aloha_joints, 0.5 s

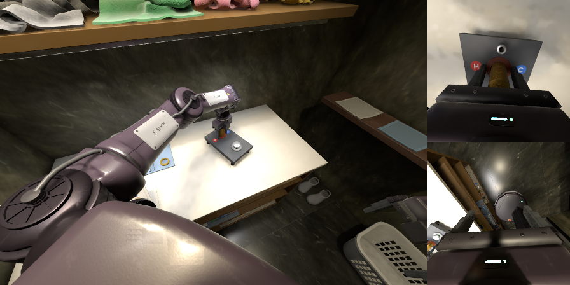R joints 157 67 -144 131 -83 23 -156, 356 -302 294, 0 0 -100, -87 -50 0, 110. L joints 85 12 -131 28 -63 33 7, 654 273 74, 0 0 -100, 94 -33 0, 56. Torso joints 822. Base. Camera 124 36 689, 56 31 -77, 48 -88 0
[1.490, 0.203, -2.282, 0.488, -1.093, 0.581, 0.127, 0.50, 2.737, 1.166, -2.510, 2.294, -1.455, 0.397, -2.716, 1.00, 0.822, 0.000, 0.000, 0.000]

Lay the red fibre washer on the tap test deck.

[1.524, 0.232, -2.253, 0.540, -1.118, 0.554, 0.122, 0.61, 2.738, 1.166, -2.510, 2.295, -1.455, 0.397, -2.715, 1.00, 0.822, 0.000, 0.000, 0.000]
